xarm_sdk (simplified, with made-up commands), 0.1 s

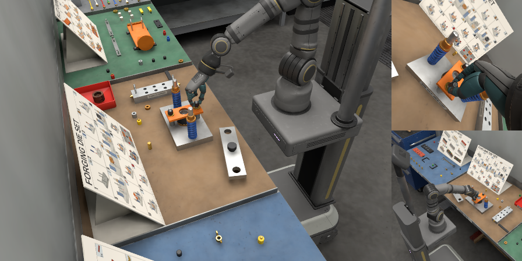R 427 -31 93, -2 -1 -100, 99 13 -2, 5, tips 12 28 104, 13 53 106, 5 38 52. Base. Camera 692 847 825, -20 -70 -69, -94 33 -5
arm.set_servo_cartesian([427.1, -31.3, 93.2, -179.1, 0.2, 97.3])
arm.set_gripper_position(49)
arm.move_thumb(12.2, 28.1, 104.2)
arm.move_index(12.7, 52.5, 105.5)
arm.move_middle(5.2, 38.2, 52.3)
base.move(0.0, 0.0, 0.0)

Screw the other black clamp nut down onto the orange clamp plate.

arm.set_servo_cartesian([426.7, -30.9, 92.0, -179.5, 0.6, 75.3])
arm.set_gripper_position(0)
arm.move_thumb(15.2, 37.0, 101.2)
arm.move_index(14.9, 40.1, 101.7)
arm.move_middle(5.1, 37.7, 53.0)
base.move(0.0, 0.1, 0.0)
